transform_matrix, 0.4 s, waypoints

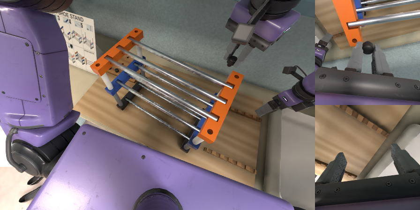R 461 -341 174, 0 -1 -100, 59 -80 0, 94. L 420 -84 394, 14 -8 -99, 55 84 1, 23. Base. Head 20 64. Camera 109 21 633, 41 15 -90, 34 -94 0
right matrix: 0.804 0.594 0.001 0.461 0.594 -0.804 -0.005 -0.341 -0.003 0.005 -1.000 0.174; gripper: 0.094
left matrix: -0.825 0.548 0.138 0.420 0.542 0.837 -0.081 -0.084 -0.160 0.008 -0.987 0.394; gripper: 0.023
base: 0.000 0.000 0.000
head: 0.349 1.115

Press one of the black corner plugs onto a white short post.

left matrix: -0.809 0.571 0.138 0.422 0.563 0.821 -0.094 -0.125 -0.167 0.002 -0.986 0.365; gripper: 0.000
